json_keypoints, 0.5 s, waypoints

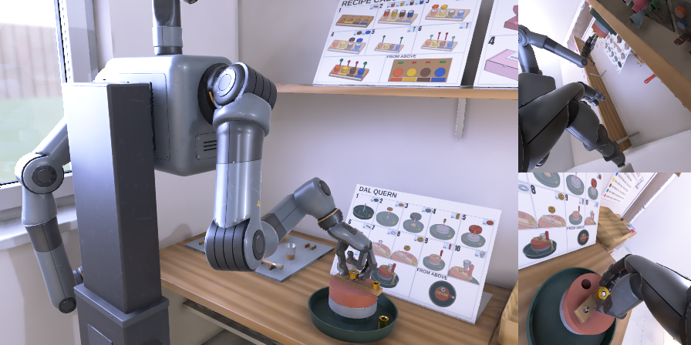R 342 -329 131, 0 0 -100, 33 -94 0, 25, tips 16 27 124, 25 69 125, 6 67 124, -13 41 59. L 92 266 113, 88 34 32, -28 93 -22, 96, tips 17 13 122, 29 -106 123, 6 -107 125, -18 -107 121. Base. Camera -547 -792 614, 73 64 -23, 66 -75 0
{"right": {"points": [341.5, -328.8, 251.3, 334.5, -307.9, 131.2, 349.2, -350.2, 131.3], "thumb": [15.8, 26.6, 123.6], "index": [25.5, 68.7, 124.7], "middle": [5.6, 67.1, 123.6], "ring": [-13.4, 41.2, 58.8]}, "left": {"points": [-14.5, 225.6, 74.8, 75.3, 320.6, 100.5, 107.8, 212.2, 126.0], "thumb": [16.8, 12.6, 122.0], "index": [29.1, -106.0, 123.5], "middle": [5.6, -106.9, 124.6], "ring": [-18.0, -107.0, 121.0]}, "base": [0.0, 0.0, 0.000]}

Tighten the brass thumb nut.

{"right": {"points": [338.1, -328.9, 251.5, 316.6, -327.4, 131.4, 360.5, -332.4, 131.6], "thumb": [15.3, 28.1, 122.7], "index": [25.6, 68.7, 124.7], "middle": [5.6, 66.9, 123.6], "ring": [-13.4, 41.2, 58.9]}, "left": {"points": [-15.1, 224.7, 75.0, 74.8, 319.7, 100.9, 107.2, 211.2, 126.2], "index": [29.1, -105.9, 123.5]}}
